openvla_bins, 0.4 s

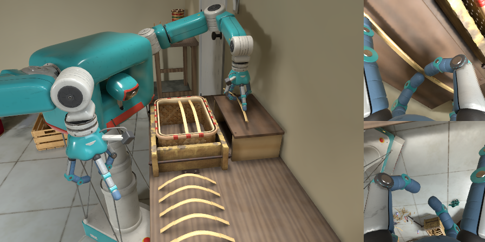R -194 126 601, 2 87 50, -72 36 -59, 21, tips 0 -17 111, 94 0 111, 0 17 111, -94 0 111. L 219 -83 1063, 3 87 50, -99 9 -10, 6, tips 0 9 110, 87 0 116, 0 -10 111, -88 0 116. Base. Camera 628, -3 -87 -49

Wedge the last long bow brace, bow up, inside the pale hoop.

128 128 128 128 128 128 43 128 128 128 128 128 128 128 128 128 128 128 128 57 123 115 130 129 129 0 128 127 129 124 128 130 128 130 128 127 128 128 128 128 128
